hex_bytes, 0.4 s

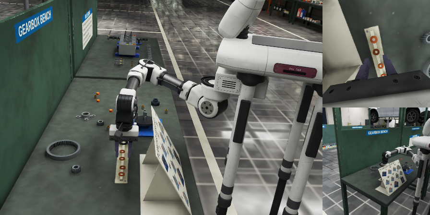R -104 703 1093, -1 100 0, -100 -1 -7, 38. Base. Camera 786, 3 41 91, 100 -7 0

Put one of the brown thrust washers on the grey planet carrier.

8047FC8DB800800800A85800800800
